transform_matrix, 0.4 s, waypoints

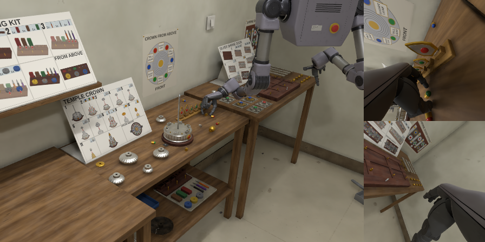R 308 -283 188, 12 -38 -92, 92 -30 25, 96, tips 15 -12 123, 26 105 124, 5 106 125, -16 106 122, -40 102 103. L 230 421 16, -54 29 -79, -31 -94 -14, 17, tips 14 -24 124, 22 -69 126, 5 -43 74, -11 -40 66, -27 -38 59. Base. Camera -1541 937 888, 87 -18 -45, -18 -98 5
right matrix: 0.369 0.921 0.123 0.308 0.877 -0.300 -0.376 -0.283 -0.310 0.246 -0.918 0.188; gripper: 0.096; thumb: 0.015 -0.012 0.123; index: 0.026 0.105 0.124; middle: 0.005 0.106 0.125; ring: -0.016 0.106 0.122; little: -0.040 0.102 0.103
left matrix: 0.781 -0.315 -0.539 0.230 -0.176 -0.939 0.294 0.421 -0.599 -0.135 -0.789 0.016; gripper: 0.017; thumb: 0.014 -0.024 0.124; index: 0.022 -0.069 0.126; middle: 0.005 -0.043 0.074; ring: -0.011 -0.040 0.066; little: -0.027 -0.038 0.059
base: 0.000 0.000 0.000

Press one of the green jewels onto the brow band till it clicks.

right matrix: 0.369 0.922 0.122 0.308 0.881 -0.304 -0.362 -0.283 -0.296 0.241 -0.924 0.188
left matrix: 0.782 -0.316 -0.538 0.229 -0.176 -0.939 0.295 0.421 -0.598 -0.136 -0.790 0.015; gripper: 0.006; thumb: 0.015 -0.032 0.125; index: 0.021 -0.059 0.126; middle: 0.005 -0.043 0.075
